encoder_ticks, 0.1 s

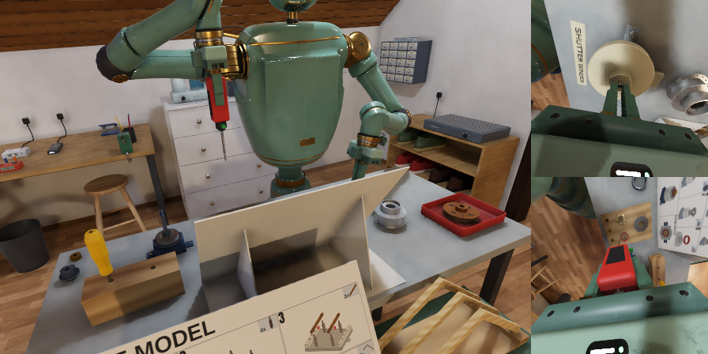R joints 111 81 -73 135 -120 143 -87, 282 -331 377, 1 0 -100, 100 0 1, 42. L joints 27 30 -51 124 86 -121 17, 317 89 64, 1 -23 -97, 100 1 1, 8. Torso joints 381. Base. Camera 1035 -496 516, -85 31 -43, 38 92 -6
3316,2968,1216,3584,679,3676,1055,42,2357,2390,1467,3462,3023,667,2241,8,381,0,0,2048

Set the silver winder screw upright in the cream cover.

3317,2967,1217,3583,680,3678,1054,32,2427,2361,1387,3438,3077,563,2368,8,382,0,0,2048
